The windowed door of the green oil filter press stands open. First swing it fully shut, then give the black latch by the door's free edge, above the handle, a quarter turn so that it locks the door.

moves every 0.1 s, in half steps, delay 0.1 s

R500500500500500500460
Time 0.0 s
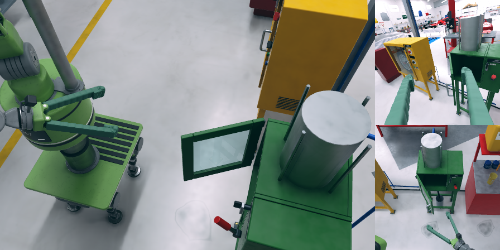C556 R432712408586536536537505407140e340622451

R516500503500500500460
R537500508500502502460
R562500516499504504500
R583500524499504506500
R594500531501502506460
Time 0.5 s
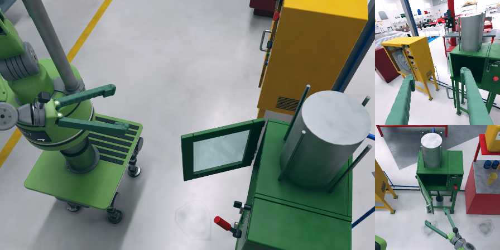C556 R448712412585540535536506407124e343622453

R596500537503500505460
R593504545503496505460
R589506552505494505460
R586514556505494505460
R579526558505492505460
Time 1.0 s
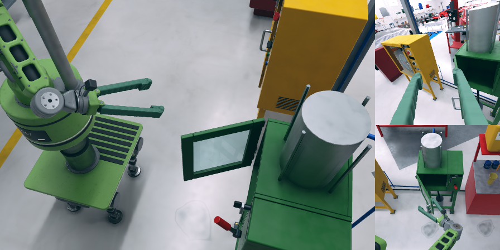C556 R473714426580544542541512410079e353623451

R570546556503496507460
R560566546500504508460
R547582531496512509460
R535596510492518510460
R524600491487524513460
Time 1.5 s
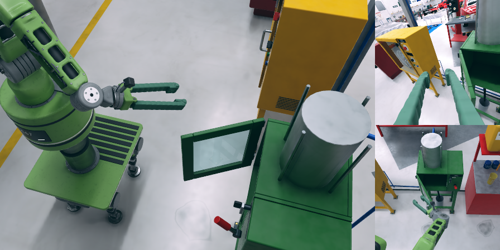C556 R487733435578551536535513407039e365627449

R517602477482528517462
R510596472480526518500
R507590469479524520500
R506576471482520519500
R503558476484516515500
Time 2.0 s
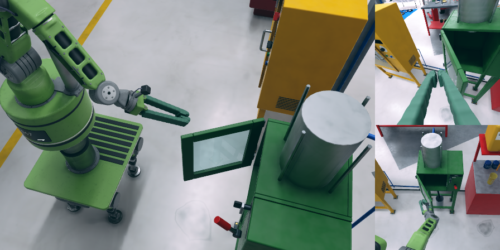C556 R491758427573567510513501401000e374630451

R501536484490512510500
R500514492
hold
hold
R500500498
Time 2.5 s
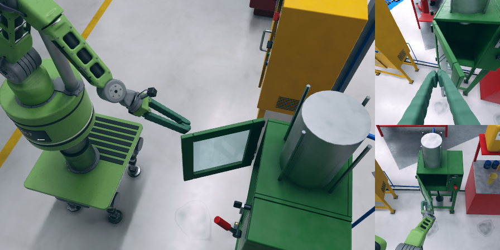C556 R491763425571571503508497400000e377631452

R504500480498504502500
R507502457496510501500
R512502443494514499500
R518500434492516498500
R526498420490520500500
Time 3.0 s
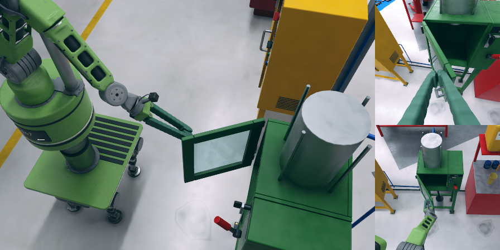C556 R494763413571571494498493400000e379633449

R533498405489524502500
R542498403490524500500
R550498402490522500500
R557496406492522500500
R565494410494520499500
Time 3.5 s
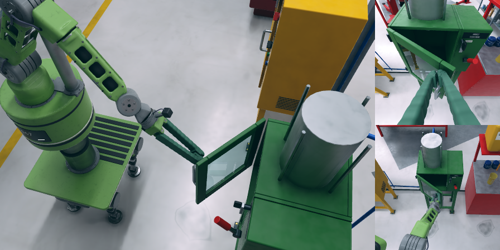C556 R506764387566570474478485404000e389640444

R572492415495518497500
R579490419495518497500
R586490427495516495500
R586488435497512493500
R575488447499508494500
